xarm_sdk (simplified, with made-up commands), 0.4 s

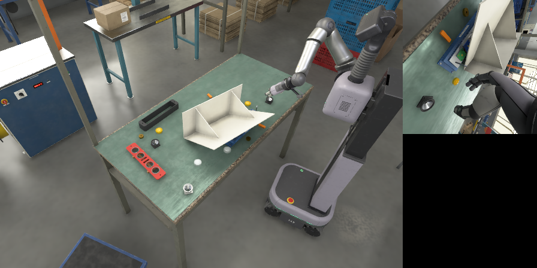R 403 1 964, 28 -63 -73, 72 64 -28, 46, tips 13 10 104, 20 69 105, 5 69 105, -8 34 55. Base. Camera 178 1257 1915, 33 -59 -74, -87 -50 1
arm.set_servo_cartesian([402.9, 0.6, 963.9, -159.0, 39.0, 145.2])
arm.set_gripper_position(484)
arm.move_thumb(12.8, 10.1, 104.2)
arm.move_index(20.0, 68.5, 105.4)
arm.move_middle(5.3, 68.7, 105.0)
arm.move_ring(-8.2, 33.9, 55.4)
base.move(0.0, 0.0, 0.0)

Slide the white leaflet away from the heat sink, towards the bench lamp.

arm.set_servo_cartesian([391.9, 27.0, 986.0, -146.8, 40.8, 168.3])
arm.set_gripper_position(485)
arm.move_thumb(12.9, 9.8, 104.2)
arm.move_index(20.0, 68.7, 105.4)
arm.move_middle(5.3, 68.8, 105.0)
arm.move_ring(-8.2, 33.9, 55.3)
base.move(0.0, 0.1, 0.0)
